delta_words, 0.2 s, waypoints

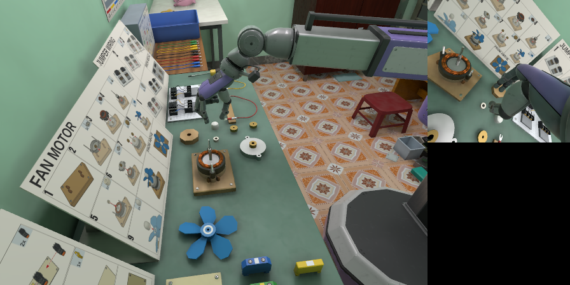R -30 434 621, 0 100 0, -98 0 -17, 31, tips 15 23 122, 24 69 123, 6 69 123, -8 32 78, -18 33 70. Base. Camera 538, -4 65 76, 100 7 0

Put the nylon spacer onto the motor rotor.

R right 1 down 20 away 10 tipaway 0 close 1t500501500i500501500m500501500r499500500l500500501
